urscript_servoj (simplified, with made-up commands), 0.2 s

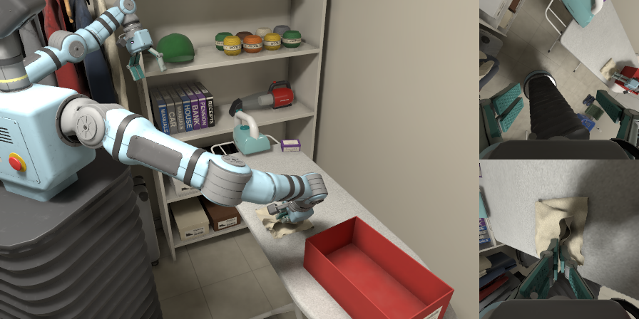R joints -21 77 61 127 -61 -2, 311 -544 934, 42 38 -82, -60 -56 -57, 2. L joints 100 -13 16 25 -114 15, 520 17 1235, -8 -34 -94, -12 -93 35, 120. Torso joints 428. Camera -481 -766 1624, 78 36 -52, 40 -92 -3
right: servoj([-0.3626, 1.3378, 1.0727, 2.2229, -1.0583, -0.0270])
right: rq_move(251)
left: servoj([1.7384, -0.2193, 0.2873, 0.4385, -1.9904, 0.2669])
left: rq_move(0)
set_torso([0.428])

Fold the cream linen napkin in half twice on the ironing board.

right: servoj([-0.1902, 1.2415, 0.9894, 2.0039, -1.1548, -0.0113])
right: rq_move(248)
left: servoj([1.7616, -0.2193, 0.2358, 0.4384, -1.9638, 0.2547])
